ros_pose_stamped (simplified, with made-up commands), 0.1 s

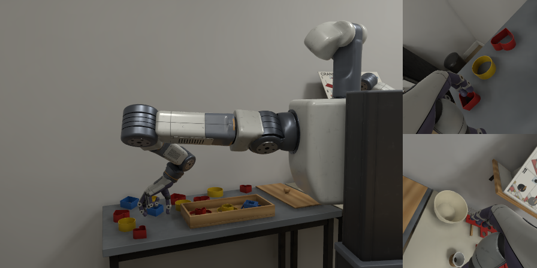R 556 -285 1141, 0 0 -100, 100 0 0, 96, tips 15 -12 123, 21 106 124, 4 106 125, -13 107 122, -28 104 102. L 323 559 880, 0 -1 -100, 3 -100 1, 67, tips 15 -6 125, 24 -88 126, 6 -88 125, -10 -40 66, -21 -39 59. Base. Camera -766 445 1281, 99 -5 -11, -6 -100 -3
right_pose: {position: {x: 0.5559, y: -0.2850, z: 1.1413}, orientation: {x: -0.707, y: -0.707, z: 0.000, w: 0.000}}
right_gripper: {position: 0.0960}
right_thumb: {thumb_x: 0.0150, thumb_y: -0.0120, thumb_z: 0.1231}
right_index: {index_x: 0.0211, index_y: 0.1056, index_z: 0.1242}
right_middle: {middle_x: 0.0040, middle_y: 0.1063, middle_z: 0.1253}
right_ring: {ring_x: -0.0125, ring_y: 0.1067, ring_z: 0.1216}
right_little: {little_x: -0.0281, little_y: 0.1044, little_z: 0.1022}
left_pose: {position: {x: 0.3228, y: 0.5592, z: 0.8799}, orientation: {x: 1.000, y: 0.015, z: 0.001, w: 0.004}}
left_gripper: {position: 0.0669}
left_thumb: {thumb_x: 0.0148, thumb_y: -0.0058, thumb_z: 0.1247}
left_index: {index_x: 0.0237, index_y: -0.0877, index_z: 0.1259}
left_middle: {middle_x: 0.0064, middle_y: -0.0878, middle_z: 0.1250}
left_ring: {ring_x: -0.0097, ring_y: -0.0403, ring_z: 0.0660}
left_little: {little_x: -0.0214, little_y: -0.0389, little_z: 0.0593}
base: {forward: 0.0000, left: 0.0000, turn_left: 0.000}

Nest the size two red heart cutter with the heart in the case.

right_pose: {position: {x: 0.5560, y: -0.2848, z: 1.1412}, orientation: {x: -0.707, y: -0.707, z: 0.000, w: 0.000}}
left_pose: {position: {x: 0.2917, y: 0.6094, z: 0.8698}, orientation: {x: 0.996, y: 0.093, z: 0.001, w: 0.004}}
left_thumb: {thumb_x: 0.0148, thumb_y: -0.0059, thumb_z: 0.1247}
left_middle: {middle_x: 0.0064, middle_y: -0.0874, middle_z: 0.1251}
left_ring: {ring_x: -0.0097, ring_y: -0.0403, ring_z: 0.0651}
left_little: {little_x: -0.0213, little_y: -0.0387, little_z: 0.0595}
base: {forward: 0.0000, left: 0.0001, turn_left: 0.000}
